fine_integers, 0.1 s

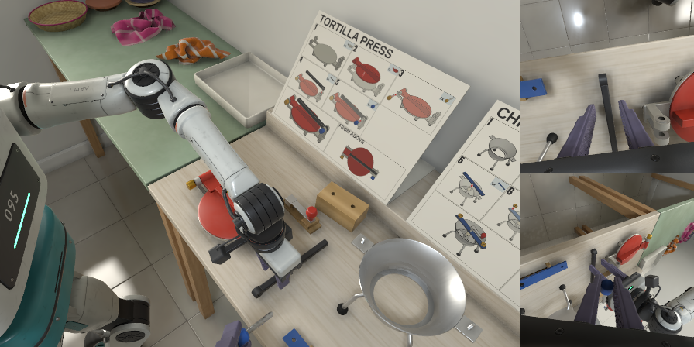R 434 -199 187, 26 77 -59, -31 64 70, 21. L 532 -38 42, 14 7 -99, -44 90 0, 41. Base. Camera 432 -379 742, 13 66 -74, 98 -20 0
43385,-19859,18675,-2394,24939,11651,2060,53182,-3764,4188,-6726,29122,543,4080,0,0,0

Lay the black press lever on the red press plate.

43383,-19857,18689,-2396,24940,11646,0,53181,-3764,3638,-6727,29121,545,4080,18,16,1
